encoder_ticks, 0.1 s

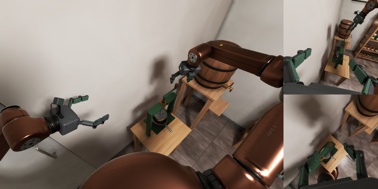R joints -43 134 38 89 -62 60 25, 567 -425 1295, 34 -6 -94, -16 -99 0, 100. L joints 41 64 -6 133 -95 66 8, 441 89 1374, 53 -70 -47, -83 -55 -11, 138. Torso joints 567. Camera 60 -21 1863, 62 -17 -77, -27 -96 0
1560,3572,2484,3060,1340,2732,2332,100,2515,2775,1975,3565,969,2796,2139,138,567

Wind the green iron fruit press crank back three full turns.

1538,3581,2482,3057,1343,2708,2331,60,2516,2775,1975,3565,969,2795,2138,138,567
